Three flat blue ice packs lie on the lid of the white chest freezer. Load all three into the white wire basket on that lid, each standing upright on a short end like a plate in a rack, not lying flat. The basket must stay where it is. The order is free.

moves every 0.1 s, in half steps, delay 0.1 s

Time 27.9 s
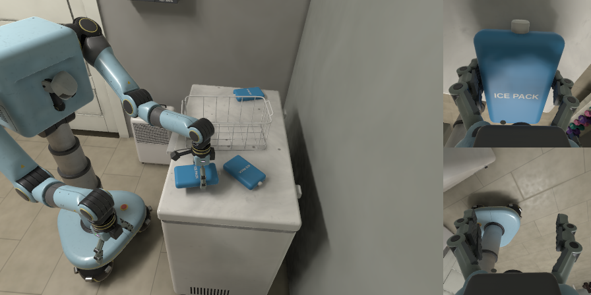C542 R426710359499600501454501411104e359679393 L493698424500600500520500402094e428649471

L497496507500492500500
L495498513500484500500
L495502517500478500500
L494506521500472502500
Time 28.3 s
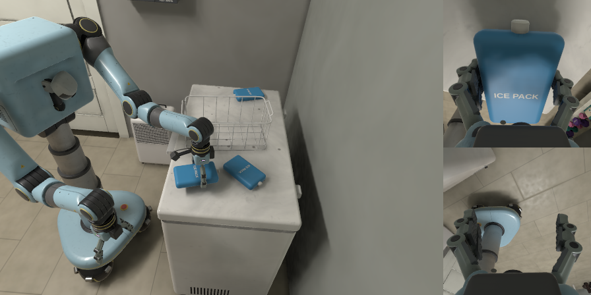C542 R426710359499600501454501411104e359679393 L492698426501600500529500404094e427652472

L491508525502468502500
L491512525502468500500
L492518521500472500500
L493528515500480500500
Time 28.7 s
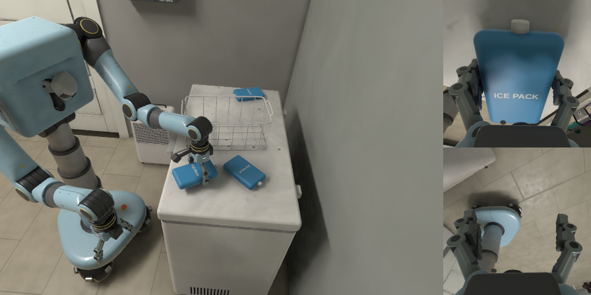C542 R426710359499600501454501411104e359679393 L490702431500600500550500413094e425657475

L497536507
L498528502500498500500
L498514500
L498504502
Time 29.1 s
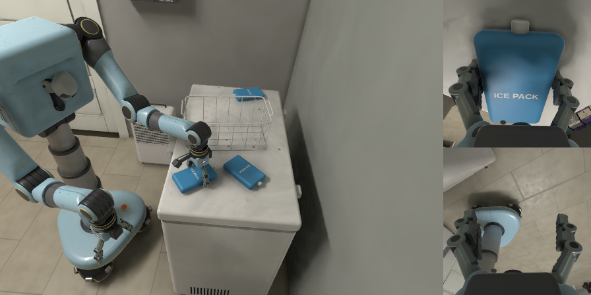C542 R426710359499600501454501411104e359679393 L490707432500600500554500416094e424659476

hold
hold
hold
L500496500
hold
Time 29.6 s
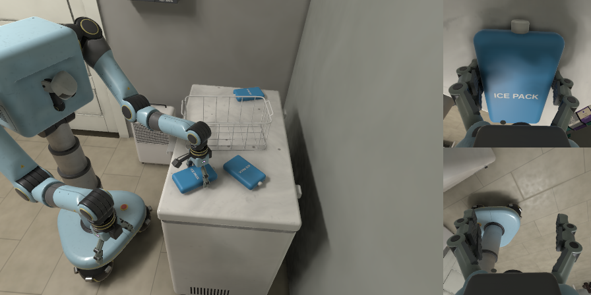C542 R426711359499600501454501411104e359679393 L490707432500600500554500416094e424659476

hold
hold
L498500502500500500510
hold
hold
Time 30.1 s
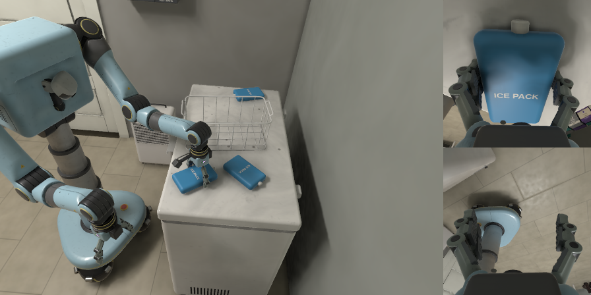C542 R426710359499600501454501411104e359679393 L490707432500600500554500416101e424659476

L500494500
L500486502
L500466502500500502500
L500444500499500504500
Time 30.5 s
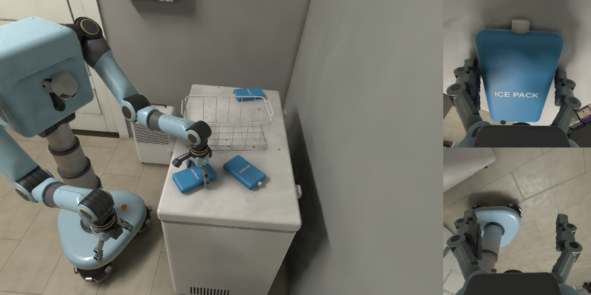C542 R426710359499600501454501411104e359679393 L490705432500600500554500416104e424659475

L502438500493500513500
L504450501489500526500
L504468503483500533500
L502478502481500535500
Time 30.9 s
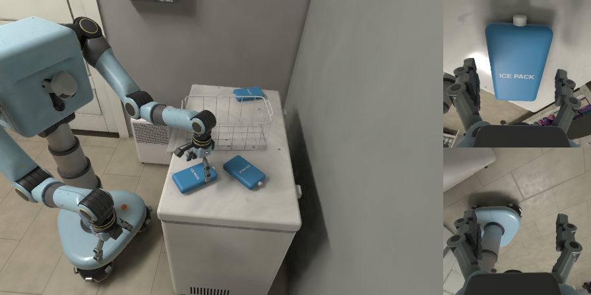C542 R426710359499600501454501411104e359679393 L491694432488599495554502416104e432651477

L499486504482500531500
L499490504483500525500
L498496502486498520500
L498498502491498515500
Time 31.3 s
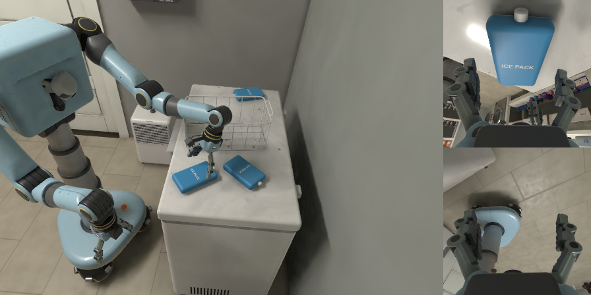C542 R426710359499600501454501411104e359679393 L491692432468593482553502415104e440643481

L498498500494500509500
L500498500
L500498502500500500500
hold
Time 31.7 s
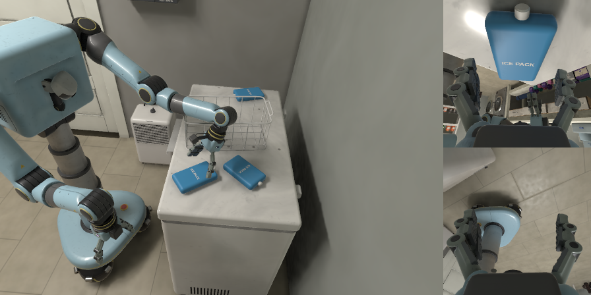C542 R426710359499600501454501411104e359679393 L490692432463590479553502416104e441641482

hold
L498514498
L497530493
L493542493
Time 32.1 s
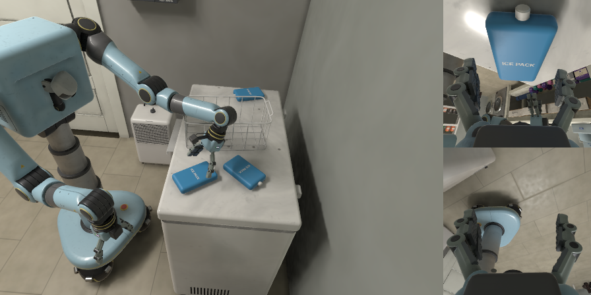C542 R426710359499600501454501411104e359679393 L490694432463591479554503416104e441641482

L491544494
L491544496
L493536497
L494526497
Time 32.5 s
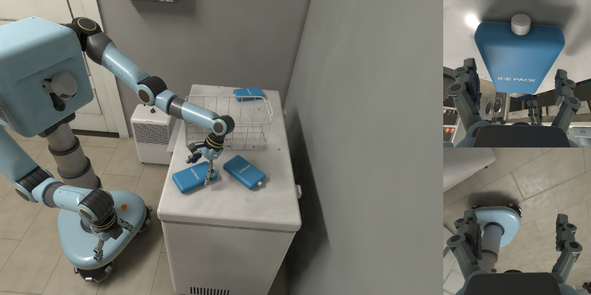C542 R426710359499600501454501411104e359679393 L489703431463591479554503416104e441642481

L496518497
L498510498
hold
hold
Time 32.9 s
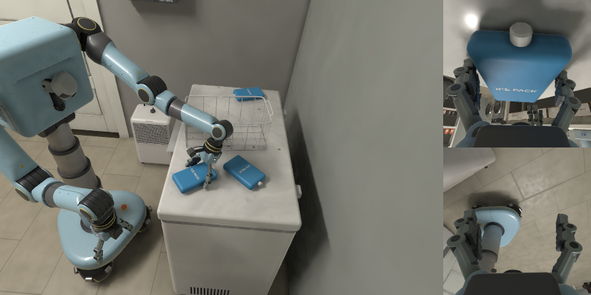C542 R426710359499600501454501411104e359679393 L488706430463591480554503416104e441640481

L498504500498500500460
L498504500498500500460
L498504500498500500460
L500504498496500499460
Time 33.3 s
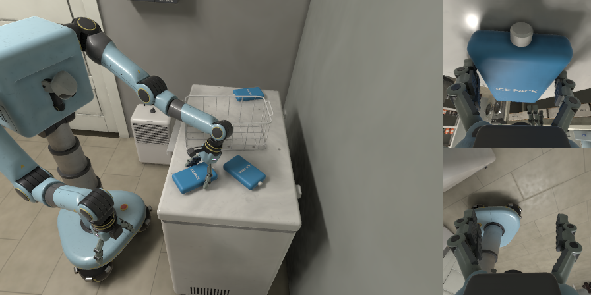C542 R426710359499600501454501411104e359679393 L488705431463591480554504416101e441640481

L501504496496500499490
L501496494496500497490
L501484494496500497490
L501466496
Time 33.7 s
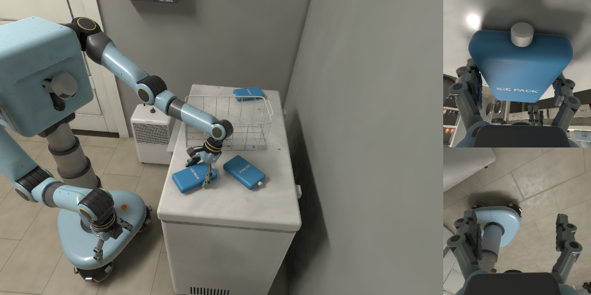C542 R426711359499600501454501411104e359679393 L488705431463591480553503416097e440643481

L500450500
L500452500
L500458500
L500472500
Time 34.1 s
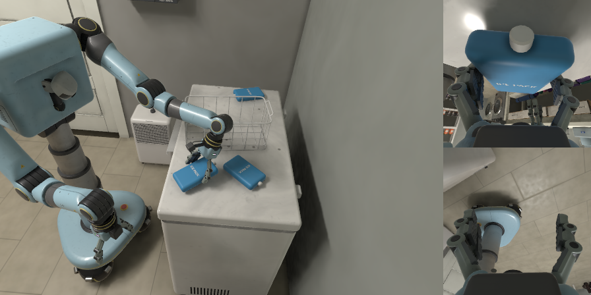C542 R426710359499600501454501411104e359679393 L488697430464591479554502416095e439644481

hold
hold
hold
hold
hold
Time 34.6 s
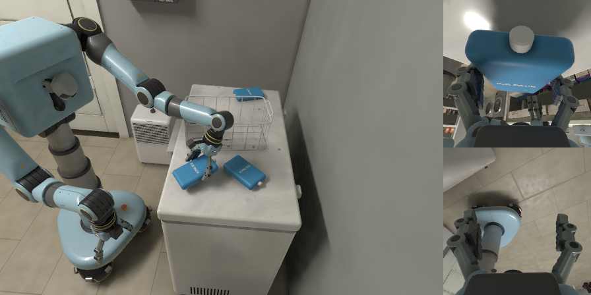C542 R426710359499600501454501411104e359679393 L488695430464591479554502416095e439644481

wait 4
L498504502
L500514502
L500524502
L500528502498500502500
L500528502
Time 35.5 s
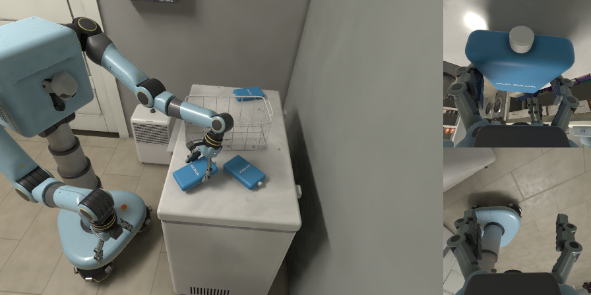C542 R426710359499600501454501411104e359679393 L488699430463591479553502416095e440644481

L500522502
L500516500
L502512500
hold
